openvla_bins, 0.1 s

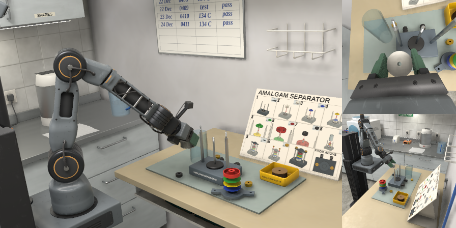R 65 92 1454, 55 43 71, 74 14 -66, 54. Base. Camera 690, -9 -95 -29

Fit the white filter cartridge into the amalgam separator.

140 121 122 129 131 129 122 128 128 128
